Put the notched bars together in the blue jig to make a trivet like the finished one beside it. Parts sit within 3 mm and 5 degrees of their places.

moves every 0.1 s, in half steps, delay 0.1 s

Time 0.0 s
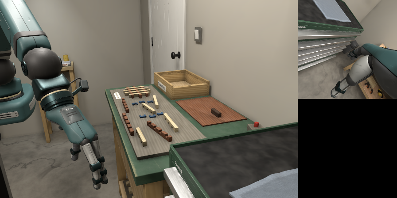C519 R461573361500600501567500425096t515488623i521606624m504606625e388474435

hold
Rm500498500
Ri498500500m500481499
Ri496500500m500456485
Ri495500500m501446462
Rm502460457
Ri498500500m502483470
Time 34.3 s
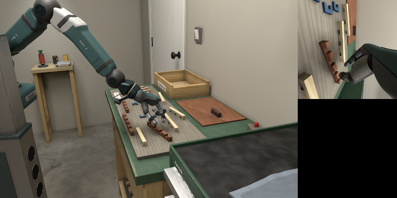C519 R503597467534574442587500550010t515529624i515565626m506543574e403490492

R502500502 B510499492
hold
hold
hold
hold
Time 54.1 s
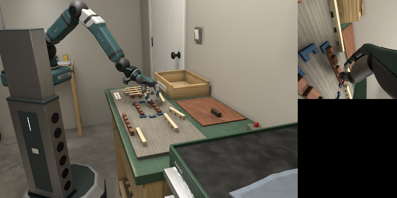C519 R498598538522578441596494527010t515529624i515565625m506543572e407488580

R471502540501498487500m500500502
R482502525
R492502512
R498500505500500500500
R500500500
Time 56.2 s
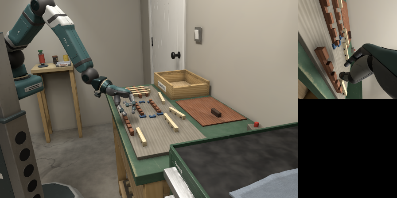C519 R471597491530575442595484528010t515529624i515565625m506543574e384485527

hold
hold
hold
hold
hold
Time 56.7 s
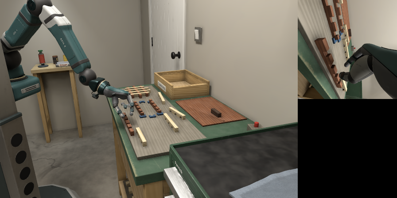C519 R470597488530575441595484528010t515529624i515565625m506543574e383485523

hold
R501508502498498501500t500498500i500502500
R500518500
R500530500496498502500
R500536500494496502500
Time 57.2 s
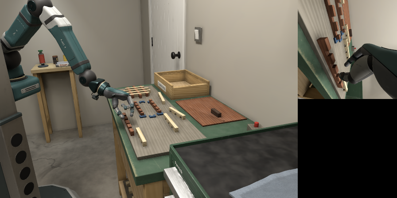C519 R470598487530575441594485529012t515528624i515566625m506543574e384486523

R501530502
R501520502
hold
hold
hold
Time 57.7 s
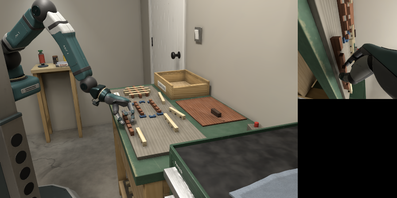C519 R470605488531574440594486531013t515527624i515567625m506543574e387490522

R500500500t500505500i500495500
hold
Ri500495500
Rt500503500i500494500
Rt500503500i500494500
Rt500504500i501494500
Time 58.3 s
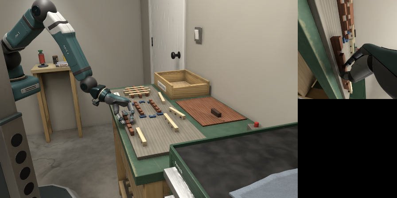C519 R470605488531574440594486531005t515532624i515560626m506543574e387490522

Rt501502500i501496499
Rt501506498i501493497m500500498
Rt501509497i501491496m500500497
Rm500500497
R500492500t501510497i502490497m500500497
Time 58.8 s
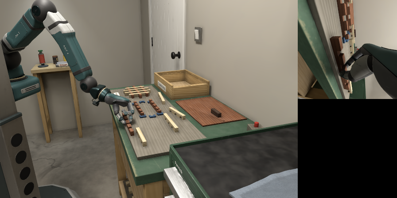C519 R470605488531574440594486531003t515533624i516558625m506544573e387490522

R500478500m500500497
R501466513500498500500m500500497
R505458534501494502500
R511464554502490506500m500500497
R514482566503488507500
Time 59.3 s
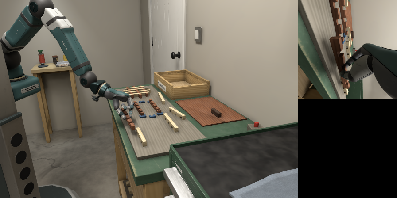C519 R470599491531574441593487533002t515533624i516558626m507544568e384486524

R513496559503490507500m500500497
R509502544502492506500
R506502526m500500497
R502500510500498500500
hold
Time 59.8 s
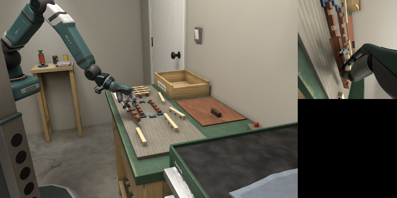C519 R473597504532577445591491540002t515533624i516558626m507544564e383483530

Rm500501499
R501500502
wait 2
B507500498
B520500496
B534500493
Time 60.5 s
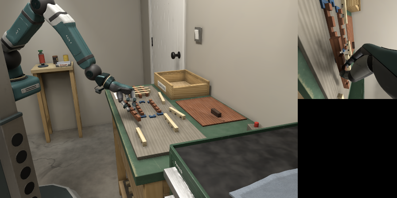C519 R474597505532577445591490540003t515533624i516558626m507545562e384483531

B546500490
B555499488
B560499486
B560499488
B558499489
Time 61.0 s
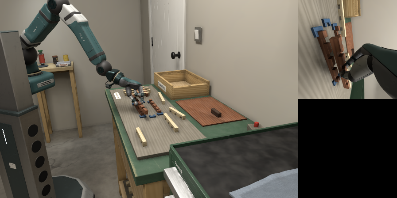C519 R483597525530577443593491536003t515533624i516558626m507545562e393483552

B553499489
B545500491
B533500494
B520500496
hold
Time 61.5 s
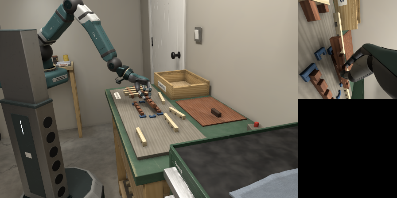C519 R492597542528577442594491533003t515533624i516558626m507545562e404483575

hold
hold
hold
hold
Rt502509497
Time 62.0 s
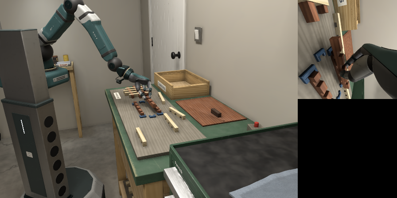C519 R491597542528577442594491533003t515533624i516558626m507545562e404483575

B501500503
B501500505
hold
hold
hold
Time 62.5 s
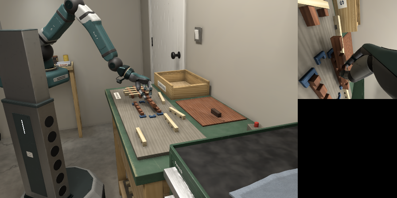C519 R492597543528577442594491534003t516533624i517557626m507545562e404483576

hold
R499500498
R499500485498502501500
R497500468496504502500
R494508452495504503500
R494514443494504505500
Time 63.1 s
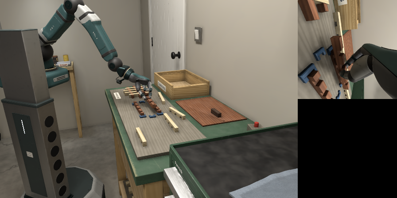C519 R492597540527576441594492533003t516533624i517557626m507545562e404484574

R496520460
R497522486498502501500
R499516498
hold
hold
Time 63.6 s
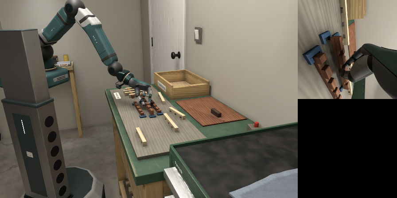C519 R491601532524575438595495531003t516533624i517557626m507545562e406487570

hold
R499498503498498501500
R497500504
R497506504
R500510500501500502500
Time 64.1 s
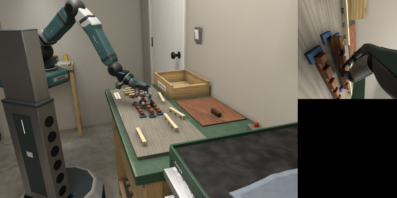C519 R490602532525575438595495532003t516533624i517557626m507545562e406487570

R505510497
R506506495
R497504495
R491504495
R497504499
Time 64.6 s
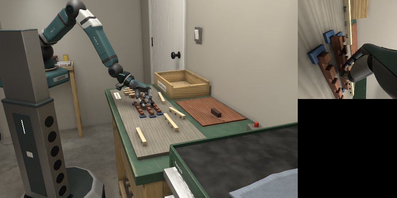C519 R490604531524575438595496532003t516533624i517557626m507545562e407489570

R505506502
R503506501
R498504501
hold
hold
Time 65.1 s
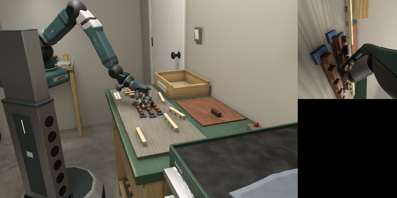C519 R491605532524575438595496532003t516533624i517557626m507545562e408490570

Rt500507498i500493498
Rt500503499i500498499
Rt500499500i500501500
Rt500497500i500503500
Rt500495500i500504500
hold
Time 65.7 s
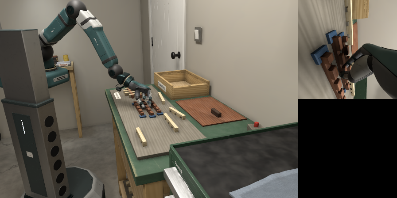C519 R490605532524575438595496532006t516531624i516559626m507545562e408490570

Rt500499500i500505500m500499503
Ri499503500m500499504
R500496500m500497506
R500480500m500500507
R505464497
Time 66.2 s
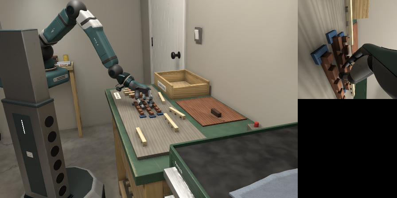C519 R491605532524575438595496532010t516529624i515565626m507543567e408489570

R531460482494496501500m500500503
R564466466487492502500m499500502
R589482454483490502500m499500502
R598496449480488501500
R594502451480490501500m500501502
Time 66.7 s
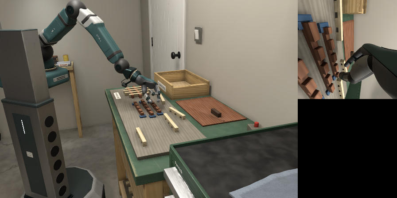C519 R503596525526570434593500536010t516529624i515565626m506543573e409491569

R584500458485492501500
R562500472489494501500
R540500482493496499500
R519500493
hold
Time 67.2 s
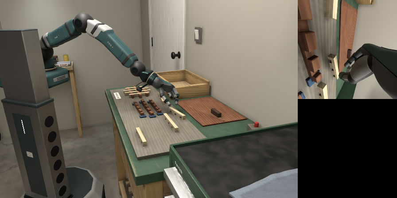C519 R522596515530562428590506542011t516529624i515565626m506544575e417505565

hold
hold
hold
hold
R500508500t499498501i500502500
R500518500
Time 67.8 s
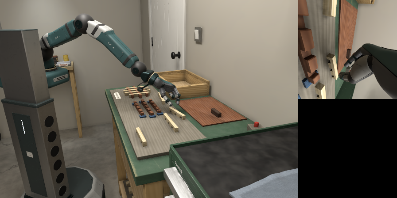C519 R523596515531562427590505543011t516529624i515565626m506544575e417506565

R500530500
R498536501499500498500
R498532501
R500520500
hold
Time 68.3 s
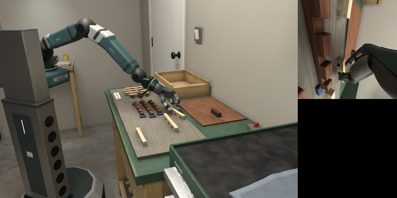C519 R523604515531561427590505543014t515527625i515566626m506544575e419511564

hold
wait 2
Rt500507500i500494500
R500500500
Rt500507500i500494500
Rt500507500i501494500
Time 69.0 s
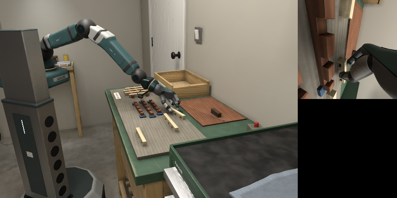C519 R523605515531561427590505543007t515531625i515562626m506544575e419512564

Rt500504500
Rt501506498i501494498m500500499
Rt501510496i501489496m500500497
Rt501514494i502486494
R500498500m500500497
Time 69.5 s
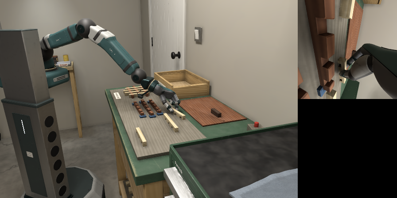C519 R523605515531561427590505543002t515535625i516559626m506544573e419512564

R500486500t501515495i502486495m500500497
R497472504t502515496m500500497
R481462512499500498500m500500497
R462460523497500495500
R446474531498498492500m500500497
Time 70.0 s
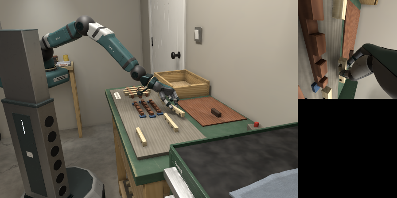C519 R521600516531561427590505543002t515535625i516559626m506544569e417507565

R443492533498500492500
R454502525m500500497
R471502514499500498500
R487500506m500500497
R496502502
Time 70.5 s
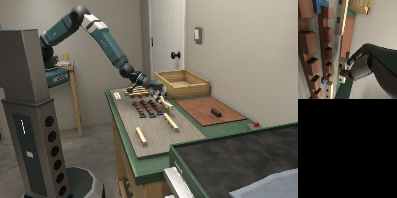C519 R509596523535558426590500543002t515535625i516559626m506545565e412496568

hold
hold
Rm499497499
hold
Rm499498500
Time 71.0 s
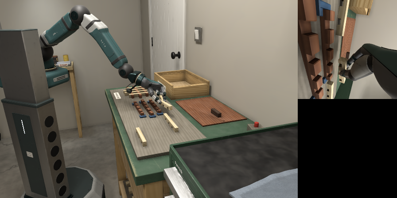C519 R509597523535558426590500543001t515535625i516559626m506543563e412496568

Rm500498501
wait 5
B499500501
B496500504
B491500507
B485500511
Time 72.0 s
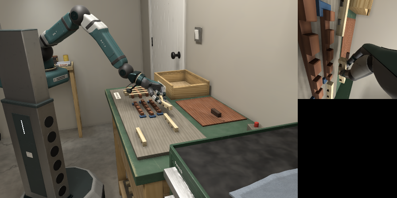C519 R509597523536558427590500544000t515535625i516559626m506540564e412496568

B480500515
B476500520
B472499523
B467499527
R500500500 B462499529
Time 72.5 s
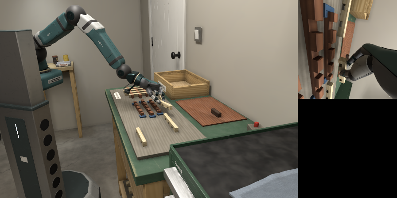C519 R508597524541558429586500550000t515535625i516559626m506540564e408496562

B458499531
B454498536
B451498539
B447498541
R500500500500500500500 B444498542
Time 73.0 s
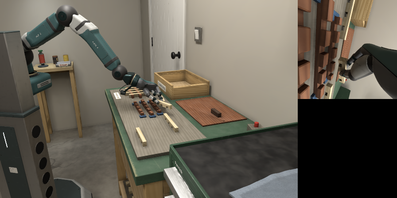C519 R505597524550558435579500561000t515535625i516559626m506540564e402496549

B440497546
B437497549
B434497550
B433497551
R500500502 B431496554
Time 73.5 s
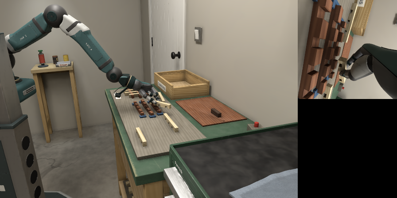C519 R502597523561558446567500574000t515535625i516559626m506540564e396496530

B428496556
B427496556
B426496556
B425496558
B424496558
